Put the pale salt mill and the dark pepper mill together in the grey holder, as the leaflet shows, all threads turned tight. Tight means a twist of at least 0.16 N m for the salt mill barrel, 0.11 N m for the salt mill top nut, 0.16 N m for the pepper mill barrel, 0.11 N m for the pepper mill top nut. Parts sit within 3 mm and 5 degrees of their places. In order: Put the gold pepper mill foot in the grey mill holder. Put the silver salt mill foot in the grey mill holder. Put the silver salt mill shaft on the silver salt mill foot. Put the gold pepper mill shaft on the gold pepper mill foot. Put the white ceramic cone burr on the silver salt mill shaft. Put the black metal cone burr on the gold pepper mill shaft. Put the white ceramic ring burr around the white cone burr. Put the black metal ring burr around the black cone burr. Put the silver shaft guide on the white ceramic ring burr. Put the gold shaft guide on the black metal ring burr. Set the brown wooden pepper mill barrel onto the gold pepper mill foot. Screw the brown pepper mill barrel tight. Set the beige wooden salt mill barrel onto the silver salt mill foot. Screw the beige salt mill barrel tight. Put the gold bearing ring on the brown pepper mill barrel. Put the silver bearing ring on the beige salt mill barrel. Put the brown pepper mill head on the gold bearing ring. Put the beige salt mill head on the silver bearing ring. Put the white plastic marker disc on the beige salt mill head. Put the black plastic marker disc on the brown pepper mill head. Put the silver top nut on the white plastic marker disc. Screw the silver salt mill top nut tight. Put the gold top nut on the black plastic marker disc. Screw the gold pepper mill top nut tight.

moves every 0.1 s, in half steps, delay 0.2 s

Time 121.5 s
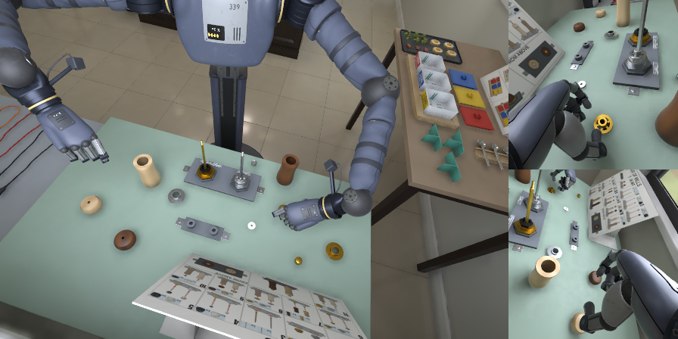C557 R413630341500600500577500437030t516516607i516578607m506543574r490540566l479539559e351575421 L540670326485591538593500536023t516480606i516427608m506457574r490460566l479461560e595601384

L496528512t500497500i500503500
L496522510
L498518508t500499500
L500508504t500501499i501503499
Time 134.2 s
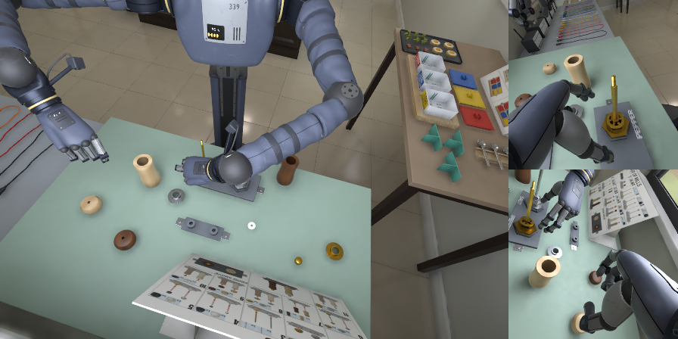C557 R413630341500600500577500437030t516516607i516578607m506543574r490540566l479539559e351575421 L476653347503591542600500493089t515505624i523403625m506399625r490460566l479461559e563595365

L594468459482496500500i500502500m500502500
L602470473484496502500i500501500m500501500e582472529
L606474487484498502500
L608478503484498500500
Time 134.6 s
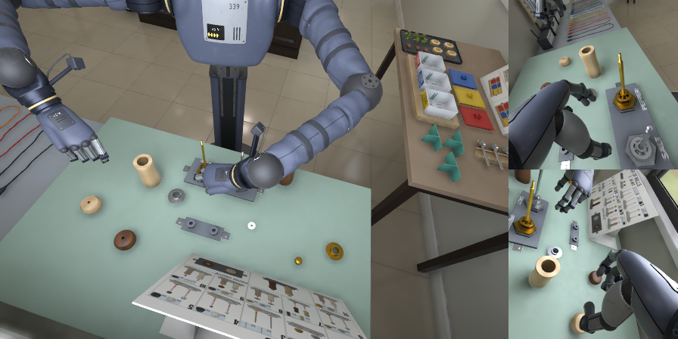C557 R413630341500600500577500437030t516516607i516578607m506543574r490540566l479539559e351575421 L492646336502595531600500496074t515498624i524409625m506408625r490460566l479461559e574590368

L610482515484498500500
L608486529484496500500e593480571
L602492543484496500500
L591498557484498500500
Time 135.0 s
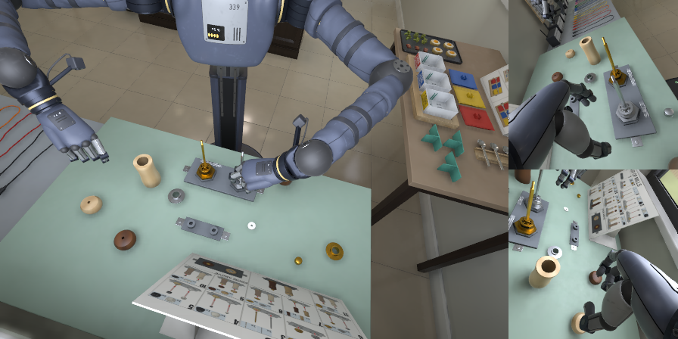C557 R413630341500600500577500437030t516516607i516578607m506543574r490540566l479539559e351575421 L515642335500598519600500497073t515497624i524409625m506409625r490460566l479461559e594586378

L579504567486498500500
L561508569488498500500
L541510564490498500500
L523510552492498500500
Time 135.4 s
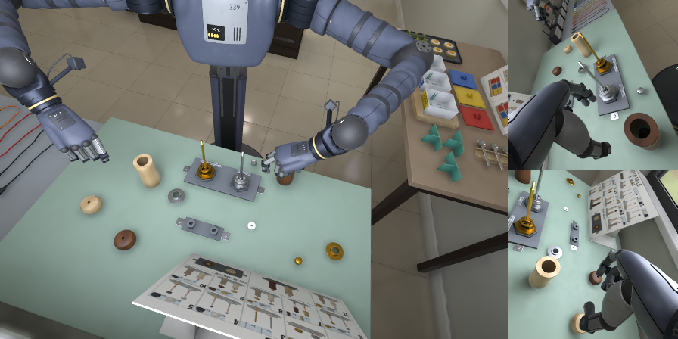C557 R413630341500600500577500437030t516516607i516578607m506543574r490540566l479539559e351575421 L535641346500600507600500500073t515497624i524409625m506409625r490460566l479461559e612584398

L514508538494498500500
L506506522
hold
hold
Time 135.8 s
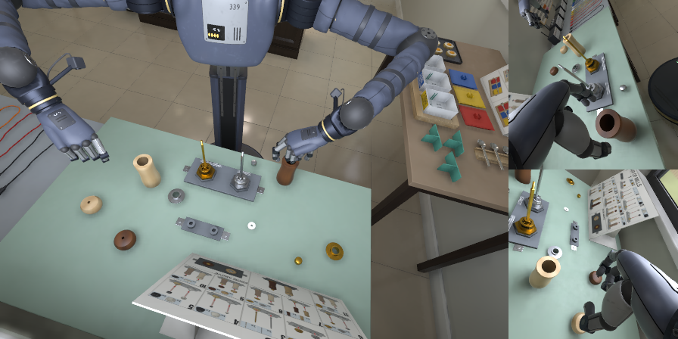C557 R413630341500600500577500437030t516516607i516578607m506543574r490540566l479539559e351575421 L542643358500600500600500502073t515497624i524409625m506409625r490460566l479461559e619583411

hold
hold
L500512500t500496500i500505500m500504500
L502528500t500495500m500505500
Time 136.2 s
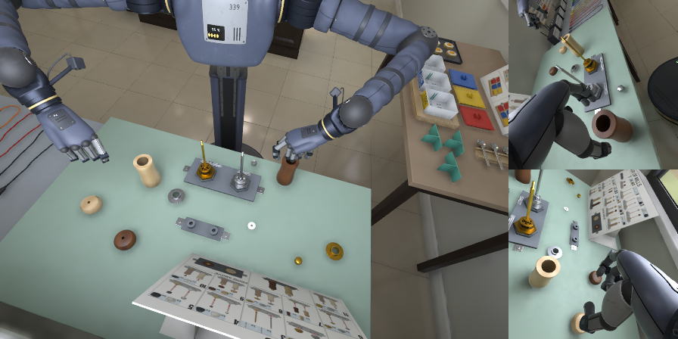C557 R413630341500600500577500437030t516516607i516578607m506543574r490540566l479539559e351575421 L542643359500600500600500502073t515497624i524409625m506409625r490460566l479461559e619583412

L502536500i500505500m500505500
L500536500t500499500i500501500m500501500e496506494
L500530500t500495500i500503500m500503500r500500499l500500499e498504496
R500500500 L500520500t500498500i500501500r500500501l501500500e498502496
